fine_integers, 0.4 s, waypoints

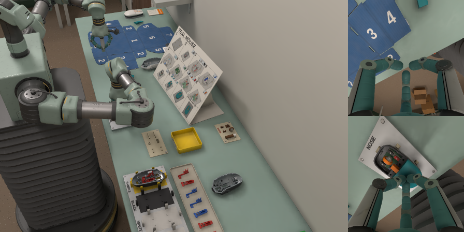R 367 -42 63, 1 0 -100, -98 -18 -1, 3, tips 0 -8 145, 9 5 147, -8 5 146. L 372 374 132, 0 -1 -100, -8 -100 1, 14, tips 0 15 132, 13 -8 132, -13 -7 133. Base. Camera 185 -1222 1175, 25 67 -70, 94 -33 1
36681,-4201,6329,-24096,20013,-132,279,0,-838,14523,880,507,14661,-823,504,14635,37162,37424,13179,31342,-1200,4,1441,0,1539,13223,1336,-756,13215,-1295,-732,13258,0,0,0

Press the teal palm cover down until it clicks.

36554,-4275,6186,-24221,20073,-5,629,0,-1139,14700,898,499,14661,-880,467,14690,37279,37437,13131,31343,-1204,-17,1450,0,1541,13225,1351,-754,13209,-1309,-733,13225,-1,6,2
